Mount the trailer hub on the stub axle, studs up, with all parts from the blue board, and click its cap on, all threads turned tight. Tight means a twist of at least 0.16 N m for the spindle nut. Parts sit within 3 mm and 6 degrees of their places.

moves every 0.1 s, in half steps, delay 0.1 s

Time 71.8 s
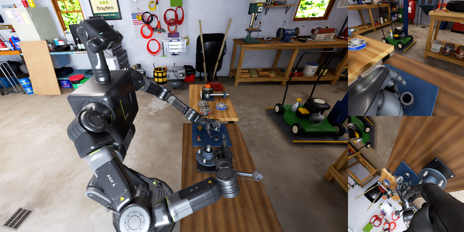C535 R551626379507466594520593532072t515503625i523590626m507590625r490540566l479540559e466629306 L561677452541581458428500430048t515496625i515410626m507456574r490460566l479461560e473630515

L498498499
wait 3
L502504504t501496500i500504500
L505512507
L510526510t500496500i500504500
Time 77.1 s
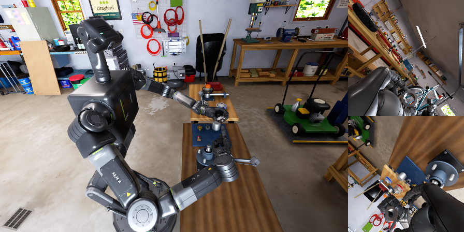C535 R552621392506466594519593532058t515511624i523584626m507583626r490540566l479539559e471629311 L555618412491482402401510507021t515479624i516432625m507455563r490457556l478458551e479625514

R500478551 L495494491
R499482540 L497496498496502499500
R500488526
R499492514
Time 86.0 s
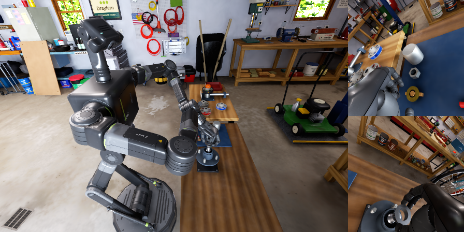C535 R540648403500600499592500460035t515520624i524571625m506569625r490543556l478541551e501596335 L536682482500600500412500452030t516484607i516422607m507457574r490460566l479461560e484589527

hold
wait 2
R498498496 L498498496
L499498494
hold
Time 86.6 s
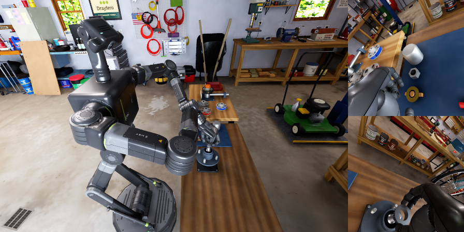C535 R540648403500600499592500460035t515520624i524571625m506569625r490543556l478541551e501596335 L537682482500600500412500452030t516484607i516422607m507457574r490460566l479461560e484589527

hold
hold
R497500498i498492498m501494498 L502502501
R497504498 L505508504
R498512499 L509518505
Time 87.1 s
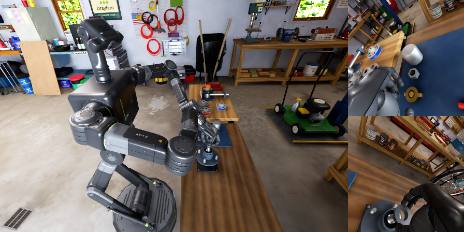C535 R540648402500600499592500460035t515520624i523571625m506569625r490543556l478541551e501596335 L537682481500600500412500452030t516484607i516422607m507457574r490460566l479461560e485589527

R498518499 L511526506
R498526499 L511530506
R497530498 L509526505
R496532499 L504518501
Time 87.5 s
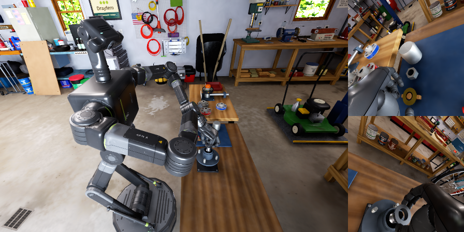C535 R541652402500600499592500460035t515519624i523571625m507569625r490543556l478541551e500597335 L539688483500600500412500452030t516484607i516422607m507457574r490460566l479461560e486592525

R497530498 L498510499
R498526499 L498504499
R497522498
R498514499 L498498499
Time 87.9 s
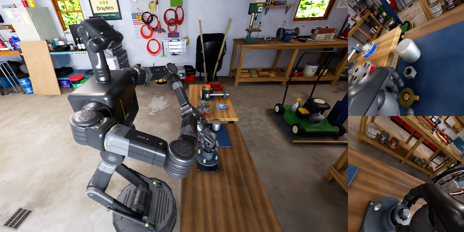C535 R540658402500600499592500460035t515519624i523571625m507569625r490543556l478541551e500600336 L540691483500600500412500452030t516484607i516422607m507457574r490460566l479461560e486593524

R498508499
hold
hold
hold
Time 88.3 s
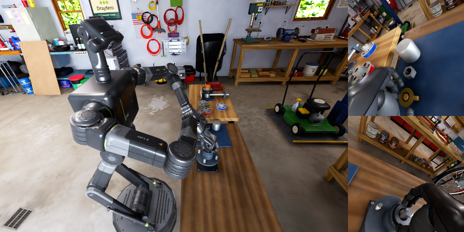C535 R541661402500600499591500460035t515519624i523571625m507569625r490543556l478541551e499602336 L540691483500600500412500452030t516484607i516422607m507457574r490460566l479461560e486593524

hold
hold
L497498500
hold
hold
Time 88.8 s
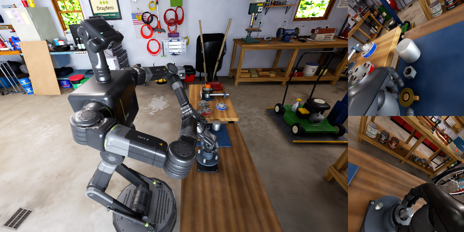C535 R541661402500600499592499460035t515519624i523571625m507569625r490543556l478541551e499601336 L540691483500600500412500452030t516484607i516422607m507457574r490460566l479461560e486593524

hold
Rt500508499i500496500m500497500 Lt501496499i501505500
Rt500499500i500499500m500499500 L498496499
Ri500501500m500501500 Lt501495499i500505500
Rt500498500i500501500m500502500 Lt500496500i500505500
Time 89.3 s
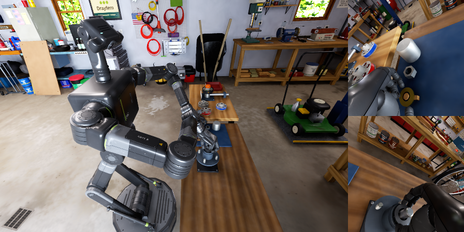C535 R541660402500600499592499460037t515519625i523572626m507570625r490543556l478541551e499601336 L540691483500600500412500452025t516481606i517426607m507457574r490460566l479461560e486593524

Rt500498500i500502500m500503500 Lt500497500i500505500
Rt500498500i499503500 Li500505500
Rt500493500i500509500m500511501r500498504l500500502 Lt500502500i500501500
Rt500495500m500513501r500499503l500499503 Lt500500499i500502499m500500499r500500499l500500499
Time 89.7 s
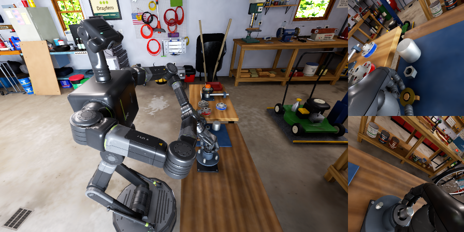C535 R540661403500600499592500460042t515516625i523574626m507572624r490543556l478541551e499602336 L540691484500600500412500452020t516478606i517431608m507457574r490460566l479461560e486593525

Rm500511501r500498507l501498506 Lt500496499i500504498m500500497r500500497l501500497
Rm500502500r500499505l500499503 Li501504499
Rr500500504e504488501 Li501505499m500500497r500500497l501500497
Rr500500502l500500502e512460504 Lt501495498i501506498m500500497r500500497e504494498
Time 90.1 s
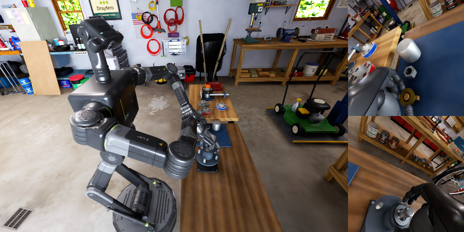C535 R540661403500600499592500460056t515511625i523582626m507584625r490541563l478540556e499602336 L540691483500600500412500452019t516478607i517431607m507457571r490460564l479461557e486593525

Rt500501500m500499500r500500502e517436511 Li501507498m500500497r500500497l500500498
Re518422516 Lm500500497r500500497l500500498
Rr500499501l501500502e515420522
Re511422524 Lt500495498m500500497r500499497l500499498
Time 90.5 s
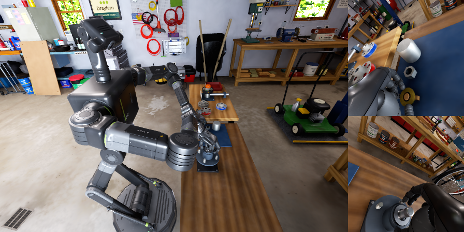C535 R540661403500600499592500460055t515512625i523582626m507582625r490541565l478540558e502591338 L540691483500600500412500452019t517478607i517431608m507456568r490460560l479461555e487593524

Re508426529
R497494498e504446521 L498494499m500500497l500499498
R498488499 L497488498m500499498r499499499
R497480498 L498470493
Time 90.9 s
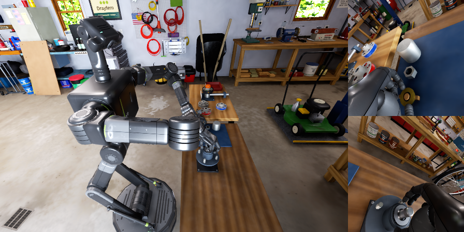C535 R540660403500600499592500460055t515512625i523582626m507582625r490540566l479540559e504577343 L540690484500600500412500452019t517478607i517430608m507456565r490459557l479460552e487592524

R497466498 L498448486
R498460493506498499500 L499428469i501508497m500499499r500499499l500499499
R500456490511496499500 L498414448
R506464477526490500500 L500412423e529466477
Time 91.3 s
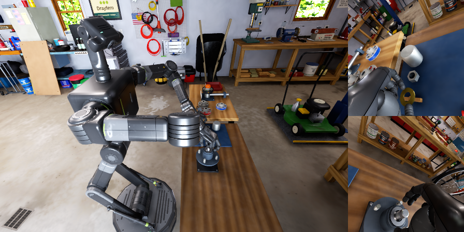C535 R540655402500600500592500460055t515512625i523582626m507582625r490540566l479540559e503573341 L540682481500600500412500452020t517478607i517430608m507455563r490458557l478459551e486589525

R511474463540484498500 L499418405e543470458
R515490446554478497500 L498430389e554476441
R517504437565474495500e428532349 L498440384e557484428
R519518428569472496500e417544360 L499452379e559486416
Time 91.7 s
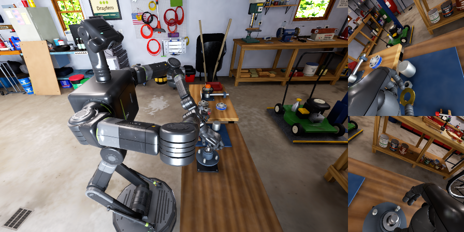C535 R543650397500597524595508470055t515512625i523582626m507582625r490540566l479540559e497573321 L540666464500600500412500452020t517478607i517430608m507455562r490458556l478458551e494583518

R520524429569472496500e420546388 L497458381e554492410
R518526438562476496500e441530430 L498468394e547494412
R517526447553480494500e477496474 L498476409e535498423
R518522455548482494500e510468513 L498480422e527500430
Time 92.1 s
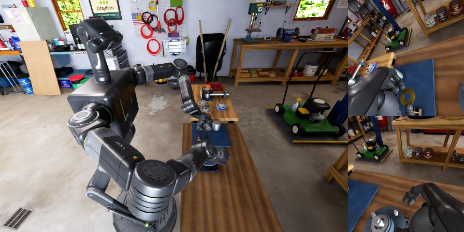C535 R546654385493576564599514494055t515512625i523582626m507582625r490540566l479540559e483580299 L540658440500600501412500452020t517478607i517430608m507455562r490458556l478458551e504581501

R522520453549482496500e528486530 L499482418e525500423
R524522450555480495500e525540527 L499482405e524502409
R517528450558476495500e515592522 L499484395e519504405
R513528452557476496500e509618530 L496486395e517506404
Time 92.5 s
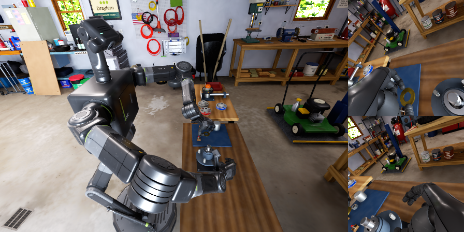C535 R551658376486551585599510511055t515512625i523582626m507582625r490540566l479540559e486580303 L540654423500600500412500452020t517478607i517430608m507455562r490458556l478458551e510581485

R509522463548480497500e509614540 L497492413e510508419
R505514478535486497500 L497496442e503506441
R501504493521492499500 L498498470
Lt499495498r500499500
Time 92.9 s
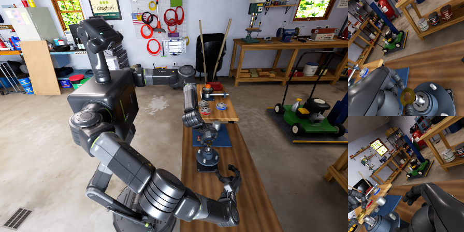C535 R553662368473521594596502527055t515512625i523582626m507582625r490540566l479540559e488600309 L540653404500600501412500452020t517478607i517431608m507455562r490458556l478458551e512582468

R500496503 L497498500
R500498500501500498500
hold
hold
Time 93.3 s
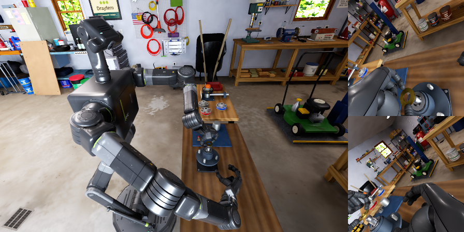C535 R553662368472517594596500528055t515512625i523582626m507582625r490540566l479540559e488603311 L540653403500600500412500452020t516477607i517430608m507455562r490457556l478458551e512582467

L499498502
R498496503
L499498504
L498498506
hold
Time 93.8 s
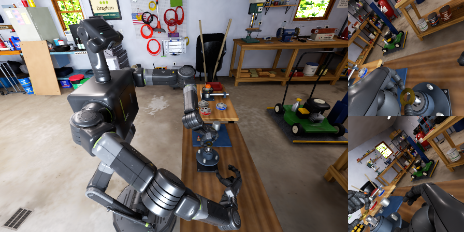C535 R553662368472517595596500528055t515512625i523582626m507582625r490540566l479540559e488603311 L540653403500600500412500452020t516477607i517430608m507455562r490457556l478458551e512582467

hold
hold
L499500502
L500504503
L498510503
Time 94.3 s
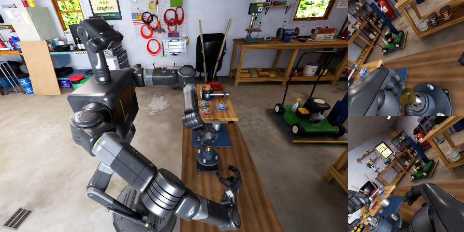C535 R553662368472517595596500528055t515512625i523582626m507582625r490540566l479540559e488603311 L540653404500600500412500452020t516477607i517430608m507455562r490457556l478458551e512582467

L498516503
L498520503497500498500
L499520502492500497500
L499522504485500493500
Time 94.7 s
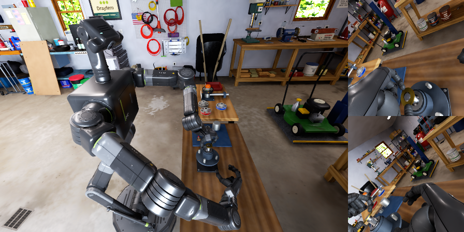C535 R553662368472517595596500528055t515512625i523582626m507582625r490540566l479540559e488603311 L540657404501600499412500452020t516477607i517431608m507455562r490457556l478458551e512585467

L499522504477500487500
L498522506476500486500
L499520504477500487500
L499514502485500493500
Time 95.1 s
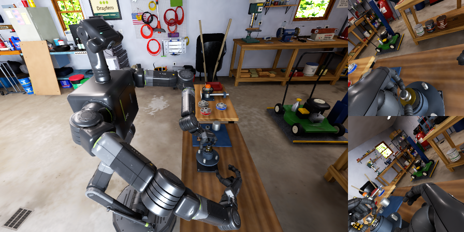C535 R553662368472517595596500528055t515512625i523582626m507582625r490540566l479540559e488603311 L540662403508599485412500452020t516478607i517431608m507455562r490457556l478458551e511589473

L499508502492500497500
hold
hold
hold
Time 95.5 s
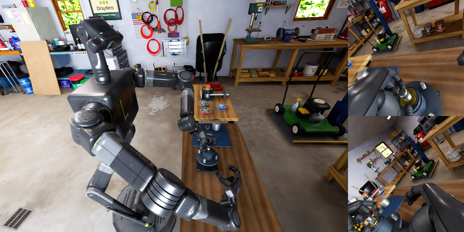C535 R553662368472517595596500528055t515512625i523582626m507582625r490540566l479540559e488604311 L540663403510597480412500453020t516478607i517431608m507455562r490457556l478458551e511591475

Lt500495499
Lt501497502i500503504m500500501
Lt501505511i498490514m500501504r500501501l500500501
L499498502t499519516i496472516m500501506r500502504l501501502
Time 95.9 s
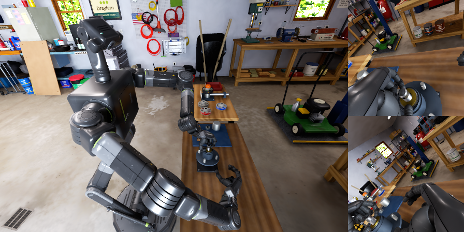C535 R553662368472517595596500528055t515512625i523582626m507582625r490540566l479540559e488604311 L541663403511597480412500452020t515478609i517432611m507455563r490457556l478458551e511591475

Lt499530513i497463511m500502508r500503505l501502505
Lt499528505i501473502m500501508r500501505l501502506
Ll500501505
R498496503 Lt500506498i501497499r500500502l500500504
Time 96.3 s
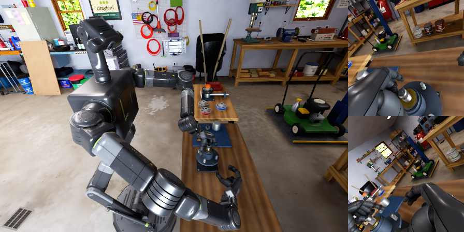C535 R553662368472517595596500528055t515512625i523582626m507582625r490540566l479540559e488604311 L541664403510598481412500452067t515508624i515396624m507457573r490460562l479461557e511591475

Lr500500502l500500502
Lr500500502
Lt500501500r500500502
Lt500490502i500504501r500500502
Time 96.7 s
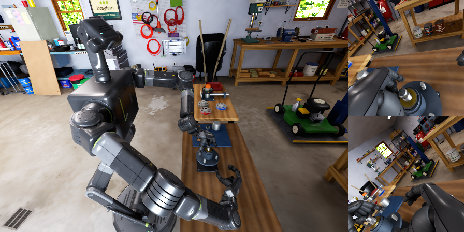C535 R553662368472517595596500528055t515512625i523582626m507582625r490540566l479540559e488603311 L541663403510598480412500453070t515512623i515398625m507457574r490460565l478461559e511591475

L499492502t500484502i500509501
L499484502t500485501i500510500e502486497
L498472503t500489500
L498464506t500496500i500502498
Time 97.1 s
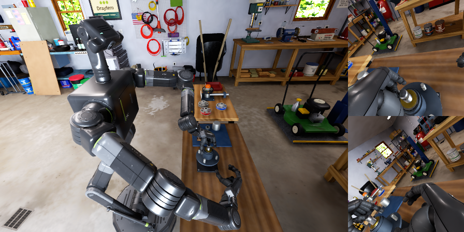C535 R553662368472517595596500528055t515512625i523582626m507582625r490540566l479540559e488603311 L541662403510598480412500452048t515496625i515410627m507457574r490460566l478461559e511590475

L500452516500496500500t500495500i500505499
L504450534503490502500t500496500i500501500
L508458560503482505500t500501500e496472538
L515476588505476507500t500499500i500503500e491476557
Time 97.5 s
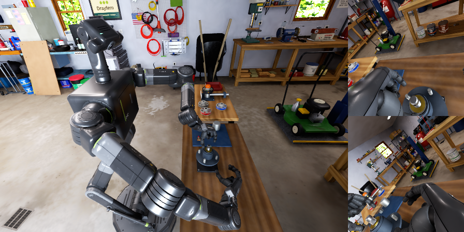C535 R553662368472517595596500528055t515512625i523582626m507582625r490540566l479540559e488603311 L541653408510598482414500449041t515491625i515413626m507457574r490460566l478461559e511585478

L517500613507472508500t500498500i500505500r500500499e485490567
L521520629508472509500t500502500i500499500r500501500e480498574
L521534634508470509500t500502500i500499500r500501500
L521540634508470506500t500497500i500505500m500500499r500500499
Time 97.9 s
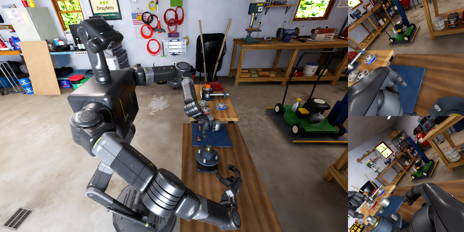C535 R553662368472517595596500528055t515512625i523582626m507582625r490540566l479540559e488603311 L545654430508599488425498433041t515491625i515414626m507457574r490460566l478461559e508583491

L519546630508472506500t500498500i500502500m499500500r500499500e471514566
L521552629508472506500t500498500i500502500e472518555
L520556626507472508500i500499500m500500501r500500501e474518546
L518560622507472508500e477526535
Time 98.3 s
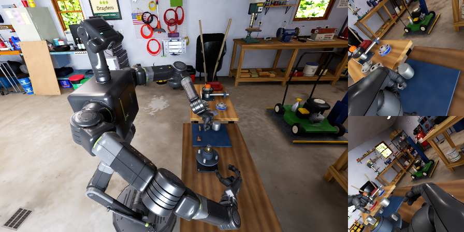C535 R553662368472517595596500528055t515512625i523582626m507582625r490540566l479540559e488603311 L549664457505600494440498420038t515490625i515417626m506457574r490460566l478461559e502585504

L517558605506474505500e482522526
L513554587506478505500
L508540557505484504500
L505524532503490502500
